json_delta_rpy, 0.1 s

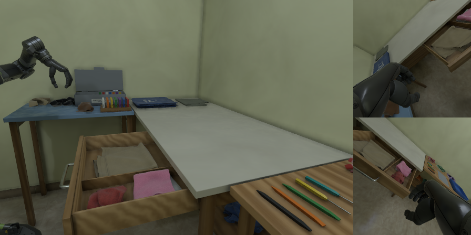R 295 -422 916, 14 0 -99, 99 1 14, 31, tips 15 24 124, 21 70 126, 4 70 126, -12 70 122, -27 72 109. L 379 269 1004, 0 0 -100, -100 9 0, 31, tips 15 -24 124, 21 -70 125, 4 -70 126, -12 -70 122, -28 -72 109. Base. Camera 549 -935 1139, 36 89 -26, 93 -37 4

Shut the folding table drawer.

{"right": {"position": {"x": -0.6, "y": 0.4, "z": 0.4}}, "left": {"position": {"x": -0.6, "y": 0.4, "z": 0.1}}}
